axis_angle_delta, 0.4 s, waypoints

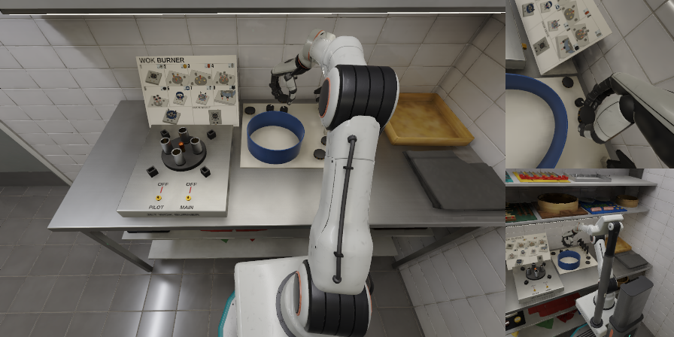R 820 -62 144, 8 -12 -99, 85 53 0, 44, tips 22 32 176, 34 96 178, 9 97 178, -14 60 80, -31 59 72. Base. Camera 17 149 711, 60 -6 -80, -10 -100 0

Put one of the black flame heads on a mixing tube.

position: -5.3 13.8 1.7; rotation: 0.24 0.91 0.35 0.5; gripper: 2.9; thumb: 0.1 1.6 -0.3; index: -0.1 -0.9 -0.2; middle: 0.0 -0.7 -0.2; ring: 0.0 0.1 0.0; little: 0.1 0.0 0.0
base: 0.0 0.0 0.0
